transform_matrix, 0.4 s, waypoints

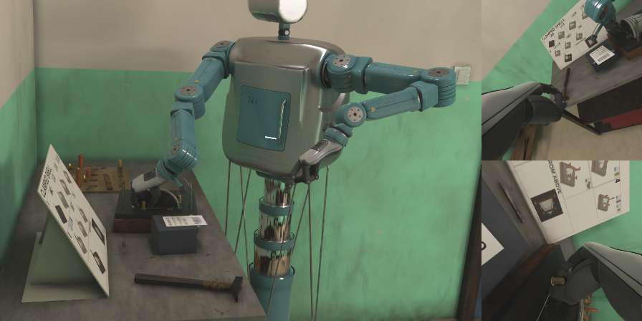R 523 -122 916, -31 -38 -87, 75 -67 2, 12, tips 14 28 124, 15 65 125, 7 44 73. L 379 359 1052, 0 0 -100, -95 30 0, 0, tips 33 -78 95, 29 -110 121, 5 -40 64. Base. Camera 1724 1170 1535, -76 -59 -26, -63 78 6
right matrix: 0.587 0.746 -0.315 0.523 0.641 -0.666 -0.381 -0.122 -0.494 0.022 -0.869 0.916; gripper: 0.012; thumb: 0.014 0.028 0.124; index: 0.015 0.065 0.125; middle: 0.007 0.044 0.073
left matrix: -0.301 -0.954 0.001 0.379 -0.954 0.301 -0.001 0.359 0.001 -0.002 -1.000 1.052; gripper: 0.000; thumb: 0.033 -0.078 0.095; index: 0.029 -0.110 0.121; middle: 0.005 -0.040 0.064
base: 0.000 0.000 0.000

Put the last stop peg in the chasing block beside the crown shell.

right matrix: 0.587 0.746 -0.314 0.523 0.642 -0.665 -0.381 -0.122 -0.493 0.022 -0.870 0.926; gripper: 0.014; thumb: 0.015 0.026 0.124; index: 0.015 0.067 0.125; middle: 0.006 0.044 0.074
